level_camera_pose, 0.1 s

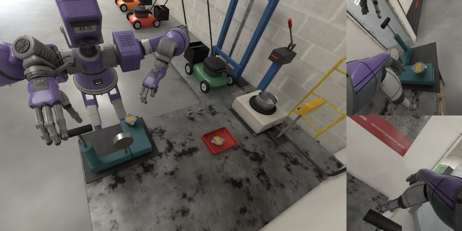R -259 394 265, 21 89 -42, 40 -47 -79, 92, tips 48 9 124, 22 117 119, 4 115 124, -13 111 120. L -53 537 575, 0 100 0, 50 0 86, 81, tips 15 1 125, 24 -94 126, 6 -94 126, -10 -40 66. Camera 753, 8 76 65, 99 -10 0
R435598316521589458540453421092t500500500i500500500m500500500r500500500 L487634394500600500550500586081t500500500i500500500m500500500r500500500

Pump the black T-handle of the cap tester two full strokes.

R435598316521589458540453421041t516589453i504526479m500532484r496528484 L487634394500600500550500586080
